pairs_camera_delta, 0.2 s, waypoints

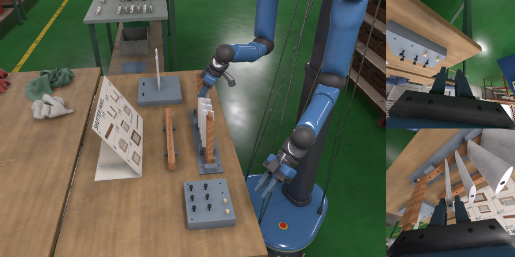R 40 -151 1487, -39 65 65, -33 56 -76, 22. L 230 211 1133, -55 82 16, 52 49 -70, 24. Base. Camera 982, -2 -81 -59

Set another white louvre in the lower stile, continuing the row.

R: position x=-2 y=-17 z=-10 rotation rx=-0.4 ry=+0.2 rz=-0.3 grip=+8 | base forward=+0 left=+0 turn_left=+0.0
